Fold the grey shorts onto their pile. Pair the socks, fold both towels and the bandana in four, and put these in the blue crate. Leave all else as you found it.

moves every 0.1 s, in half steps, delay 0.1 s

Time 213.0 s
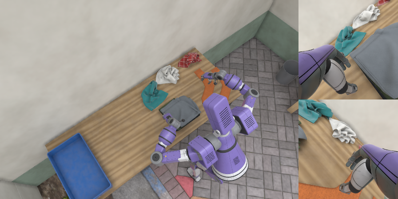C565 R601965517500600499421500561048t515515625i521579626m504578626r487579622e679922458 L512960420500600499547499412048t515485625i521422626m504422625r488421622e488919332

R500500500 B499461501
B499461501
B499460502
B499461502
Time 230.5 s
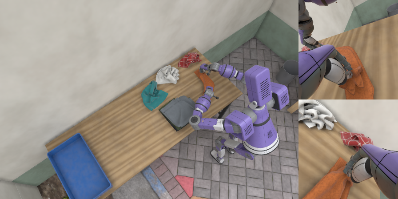C565 R598983552500600499436501577000t513554619i522555624m504556624r487553622e683937504 L607983491500600499469499405000t517452621i522440627m505448624r488450622e563931403

R500526500 L500528500
R500516500 L500518500
R502510501 L500508500
L500502500
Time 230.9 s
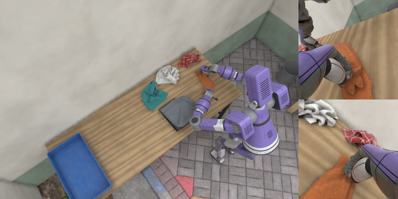C565 R598988552500600500436500577000t513554619i522555624m504556624r487553622e682939503 L607989491500600500469499405000t518452621i522440627m505448624r488450622e564933403

hold
hold
R499500502 L499500497
R496500502t506522486 Lm500508496
R495498504t505513493i498487495m501493497r500501500 L501500496t501481490i498522491m500505497r500498500
